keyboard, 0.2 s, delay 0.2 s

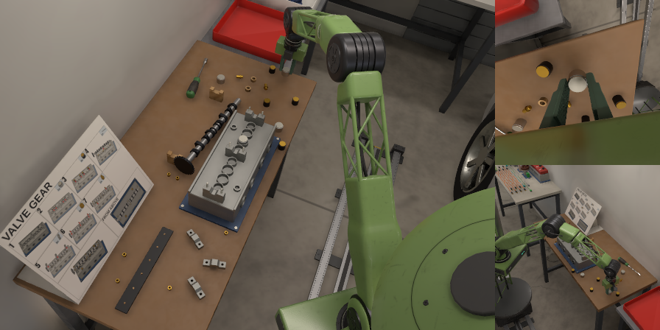R 277 1158 1303, 0 100 0, 93 0 -37, 30. Base. Camera 1205, 9 81 58, 99 -11 0

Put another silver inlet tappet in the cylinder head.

> a18 r19 s40 x11
